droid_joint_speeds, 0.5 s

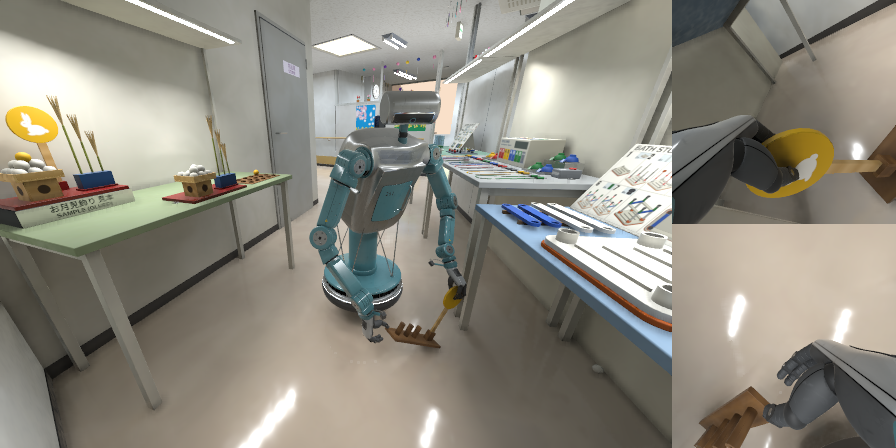R joints 20 29 -33 66 -127 40 -80, 385 -226 231, 15 81 -56, -10 -55 -83, 40, tips 15 19 124, 21 74 126, 4 74 125. L joints 37 36 -72 78 -32 -32 94, 458 193 264, 4 -6 -100, -98 17 -5, 3, tips 16 -37 124, 22 -54 126, 5 -56 126. Torso joints 18. Base. Camera 911 -845 1036, -75 55 -37, 59 81 -1

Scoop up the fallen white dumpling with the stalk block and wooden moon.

[0.02, -0.05, -0.01, -0.07, 0.01, -0.03, -0.02, 0.68, 0.000, 0.010, 0.000, 0.000, -0.012, 0.001, 0.000, -0.010, 0.000, 0.00, 0.00, 0.01, -0.01, -0.01, 0.02, 0.01, 1.00, 0.000, 0.000, 0.000, 0.000, 0.000, 0.000, 0.000, 0.000, 0.000, 0.000, 0.000, 0.000, 0.000]
